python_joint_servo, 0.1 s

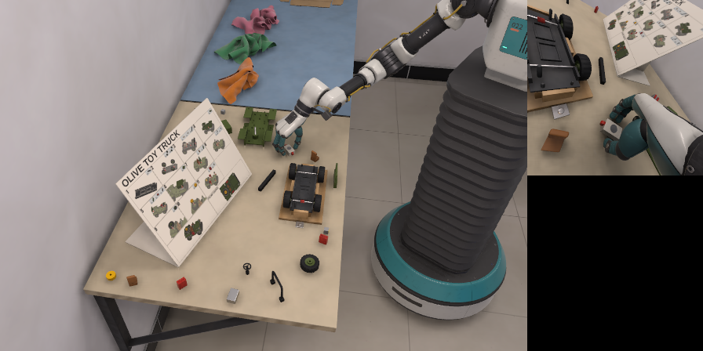R joints 7 36 82 24 -54 21, 469 -508 798, 0 0 -100, 93 -37 0, 38, tips 15 20 124, 24 73 125, 6 73 125, -10 40 66, -21 39 60. Torso joints 381. Base. Camera 1466 233 1877, -54 -47 -70, -65 76 -1
arm.servo_j([0.118, 0.637, 1.431, 0.418, -0.946, 0.362])
arm.gripper.move(0.038)
arm.move_thumb(0.015, 0.020, 0.124)
arm.move_index(0.024, 0.073, 0.125)
arm.move_middle(0.006, 0.073, 0.125)
arm.move_ring(-0.010, 0.040, 0.066)
arm.move_little(-0.021, 0.039, 0.060)
torso.move(0.381)
base.move(0.000, 0.000, 0.000)

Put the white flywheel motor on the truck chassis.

arm.servo_j([0.118, 0.637, 1.432, 0.417, -0.946, 0.363])
arm.gripper.move(0.029)
arm.move_thumb(0.015, 0.025, 0.124)
arm.move_index(0.024, 0.068, 0.125)
arm.move_middle(0.006, 0.068, 0.125)
